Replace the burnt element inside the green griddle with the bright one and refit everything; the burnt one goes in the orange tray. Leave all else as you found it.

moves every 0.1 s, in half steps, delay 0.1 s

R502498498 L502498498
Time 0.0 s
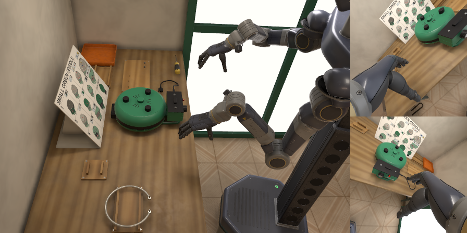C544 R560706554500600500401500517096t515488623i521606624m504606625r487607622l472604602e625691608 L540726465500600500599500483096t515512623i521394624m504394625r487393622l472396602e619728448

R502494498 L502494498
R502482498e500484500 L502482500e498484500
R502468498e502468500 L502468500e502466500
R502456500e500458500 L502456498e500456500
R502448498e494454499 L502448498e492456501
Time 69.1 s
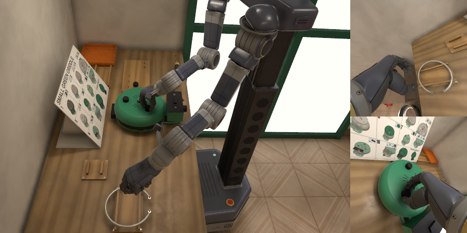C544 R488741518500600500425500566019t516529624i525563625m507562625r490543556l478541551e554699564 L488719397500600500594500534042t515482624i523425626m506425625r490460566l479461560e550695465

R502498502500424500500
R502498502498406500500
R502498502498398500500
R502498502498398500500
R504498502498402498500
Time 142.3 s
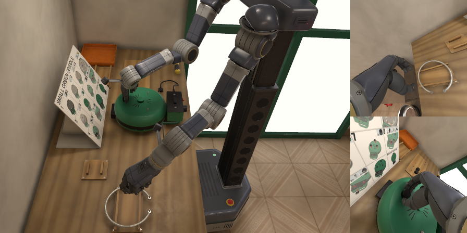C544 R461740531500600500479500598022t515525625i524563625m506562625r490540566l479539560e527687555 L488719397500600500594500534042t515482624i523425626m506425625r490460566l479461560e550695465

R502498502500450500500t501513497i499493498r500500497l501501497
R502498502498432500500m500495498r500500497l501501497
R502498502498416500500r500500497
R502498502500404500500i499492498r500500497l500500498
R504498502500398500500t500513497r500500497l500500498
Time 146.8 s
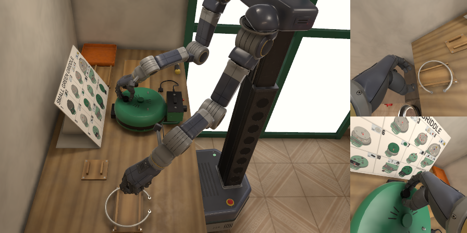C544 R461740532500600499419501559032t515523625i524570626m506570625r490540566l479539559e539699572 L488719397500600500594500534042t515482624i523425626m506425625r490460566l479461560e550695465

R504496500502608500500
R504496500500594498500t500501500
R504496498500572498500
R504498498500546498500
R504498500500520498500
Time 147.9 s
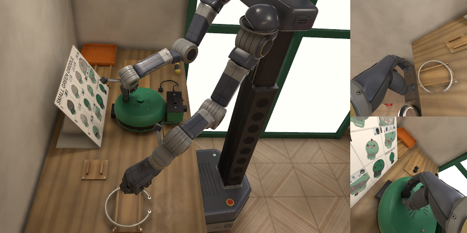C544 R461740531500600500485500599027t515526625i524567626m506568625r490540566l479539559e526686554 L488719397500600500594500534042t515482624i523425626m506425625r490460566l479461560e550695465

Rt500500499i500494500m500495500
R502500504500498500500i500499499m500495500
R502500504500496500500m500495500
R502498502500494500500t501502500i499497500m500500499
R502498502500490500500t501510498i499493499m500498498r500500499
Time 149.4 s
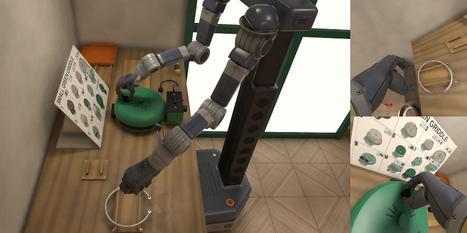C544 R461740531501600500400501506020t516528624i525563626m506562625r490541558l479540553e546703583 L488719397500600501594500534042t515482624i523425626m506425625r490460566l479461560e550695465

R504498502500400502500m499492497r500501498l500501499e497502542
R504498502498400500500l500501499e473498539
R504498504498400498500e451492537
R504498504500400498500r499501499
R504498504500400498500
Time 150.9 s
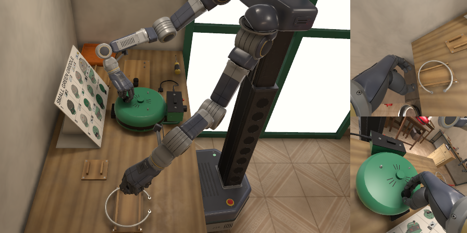C544 R461740531499600500581501441019t515528624i524562626m506561625r490543556l478541551e501677583 L488719397500600501594500534042t515482624i523425626m506425625r490460566l479461560e550695465

Rt501514496i498489496m500494497
R501496508502506498500t501506499i499495499m500497499
R501496508502516498500t500499500i500501500m500501500
R501496508500528500500t501498500i500502500m500501500
R501498508500552500500t501497500i500503500m500502500
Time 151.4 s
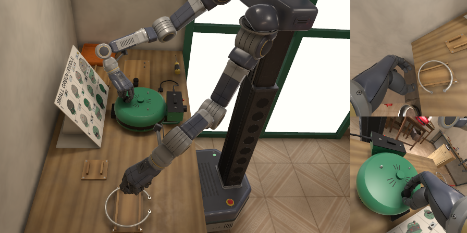C544 R461740531500600500578500438021t514527624i524563626m506563625r490543556l478541551e502678584 L488719397500600501594500534042t515482624i523425626m506425625r490460566l479461560e550695465

R501498506500576500500t501496500i500503500m500502500
R502498504500592500500t500497500i500506499m500505499r500499502l500499502
R502498502500602500500t500499500i500504500r500500504l500499503
R502498502500606500500i500502500m501503499r500499504l501497504
R502498500500608500500t500501500m501501500r500497504l501499505
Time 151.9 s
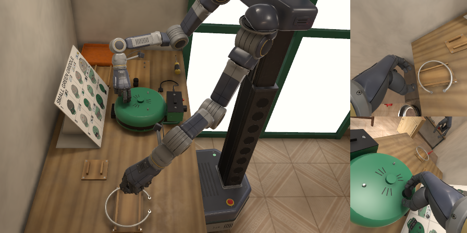C544 R461740532500600501506501400032t515523624i524570626m506570625r490542559l478540554e525697595 L488719397500600500594500534042t515482624i523425626m506425625r490460566l479461560e550695465

R502498500500606500500m500499500r500498504
R502498500500602500500r500499505l500501503
R502498498500598500500l500500502
R502498498500598502500e546510469
R502500500500598502500e533506457
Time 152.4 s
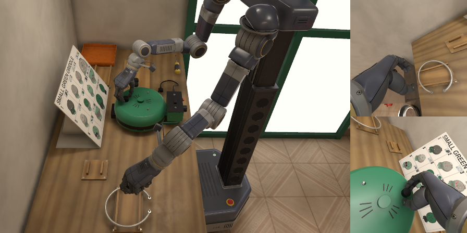C544 R461740532501600500426501433031t515524624i524570626m506570625r490540565l478540559e542703593 L488719397500600500594500534042t515482624i523425626m506425625r490460566l479461560e550695465

R502500500502596500500e511500453
R502500500502598498500
R502500498500604500500e468486442
R500498500500606500500
R502498498502606498500
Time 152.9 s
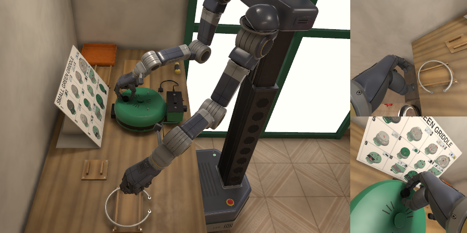C544 R461740532500600499405500531031t515524624i524570626m506570625r490540566l478539559e542701577 L488719397500600500594500534042t515482624i523425626m506425625r490460566l479461560e550695465

R502498498502608498500
R504498498500608500500
R504498498500596498500
R504496498502574498500
R504496500500546498500
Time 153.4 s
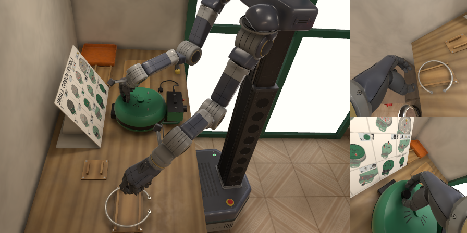C544 R461740532500600499465501594032t514523624i524570626m506570625r490540566l478539559e530690559 L488719397500600500594500534042t515482624i523425626m506425625r490460566l479461560e550695465

R506498503500520498500
R504498502500504500500
hold
hold
Rt500505500i500494499m500496500
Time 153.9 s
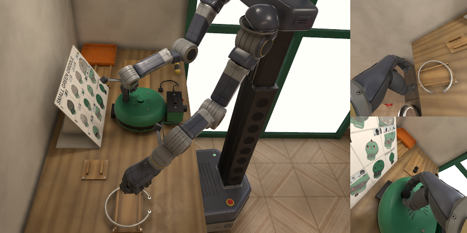C544 R461740532500600500485500599031t515523624i524570626m506570625r490540566l478539559e526686555 L488719397500600500594500534042t515482624i523425626m506425625r490460566l479461560e550695465

hold
R502498502500498500500t500499500i500494500m500496500
R502498504t500499500i500496500m500496500
R502500504500496500500i500496500m500496500
Ri500501500m500496500
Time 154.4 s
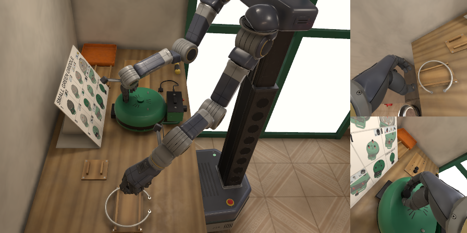C544 R461740531500600500484500599025t515524625i524563625m506565625r490540566l478539559e526686555 L488719397500600501594500534042t515482624i523425626m506425625r490460566l479461560e550695465

R502498502498494500500i500501500m500496500
R502498502498490500500m500498500
R502498502500478500500t501508499i499496499m500498499
R502498502500462500500t501512498i499494499m500497498r500500497l501500497
R502500502500442500500t500509498i499495499
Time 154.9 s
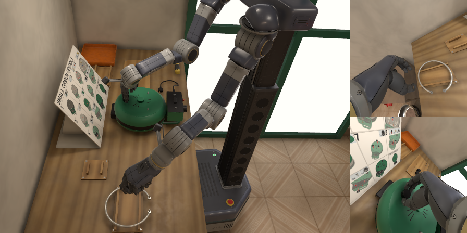C544 R461740532500600500474500597023t515524625i524563625m506562626r490540566l478539559e528688557 L488719397500600501594500534042t515482624i523425626m506425625r490460566l479461560e550695465

R502500502500424502500t500510497i499494498m500496498r500500497
R502498502500410500500t500511497m500495498r500500497l501501498
R502498502500402500500t500512497i499493498l501501498
R502498502500398500500i499492498r500500497l500500498
R504498502500396500500t500514497i499491498m500494498r500501497l500500498
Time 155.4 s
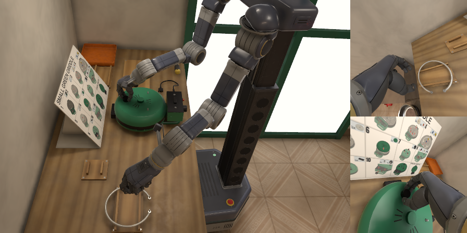C544 R461740532501600500410501544021t516527624i524563625m506561625r490540561l479540555e542701577 L488719397500600501594500534042t515482624i523425626m506425625r490460566l479461560e550695465

R504498502498398500500t500515496i499490497m500493497l500500498
R504498502498400500500t499515496r500501498l500501498e519510546
R504500500500400500500i498488496m500492496r500501498l500501498e497504544
R504498500500400500500t500514496m500491496e475496539
R504498502498400500500e458490533
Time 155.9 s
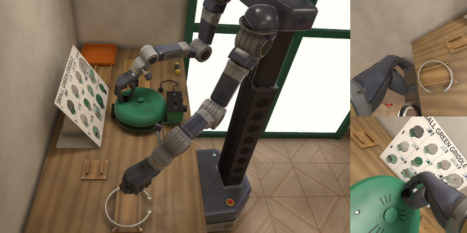C544 R461740531500600501409501459020t514528624i525564626m506562625r490541557l478541552e546703588 L488719397500600501594500534042t515482624i523425626m506425625r490460566l479461560e550695465

R506500505498400498500t502514496r499501499l500501499
R506498505498398498500
R506498505500396498500
R506498505500396498500
R505498507500396498500
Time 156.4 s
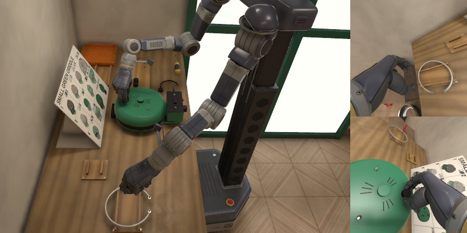C544 R461740531499600501482501402020t514528624i524563626m506562625r490542556l478542551e530699593 L488719397500600501594500534042t515482624i523425626m506425625r490460566l479461560e550695465

R505498507500394496500t504514496r500501500
R503498506500396496500
R503496508500412498500
R503496508500432498500
R503496508500460498500
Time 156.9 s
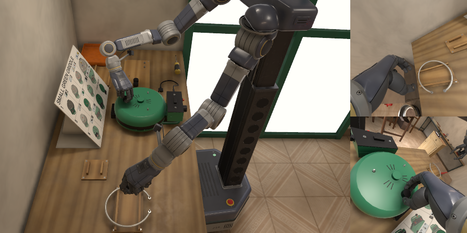C544 R461740531499600500569501428020t515527624i524563625m506562625r490543556l478542551e506682586 L488719397500600500594500534042t515482624i523425626m506425625r490460566l479461560e550695465

R503496508502486498500
hold
hold
Rt503514496i498491497m499493497
R503496508500506498500t501506499i499496499m500497499
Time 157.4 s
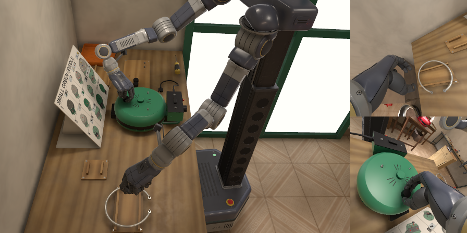C544 R461740531499600500581501442020t515527624i524563625m506561625r490543556l478542551e502677582 L488719397500600500594500534042t515482624i523425626m506425625r490460566l479461560e550695465

R503496508500516498500t500499500i500501500m501500500
R503496508502528498500t500498500i500502500m501502500
R503498508502552498500t501497500i500503500m500502500
R501498506500576498500t501496500i500504500m500503499
R501498506500594500500t500497500
